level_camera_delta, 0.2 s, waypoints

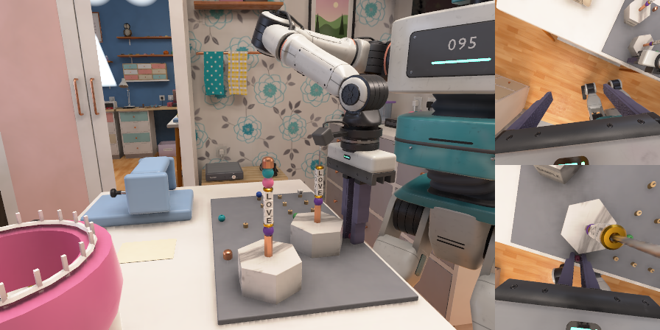R 193 276 526, 0 100 0, -31 0 95, 14. L 402 12 319, 0 100 0, -63 0 78, 128. Base. Camera 1078, -1 25 97, 100 2 0

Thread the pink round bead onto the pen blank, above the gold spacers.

R502481500500501500497 B500500500
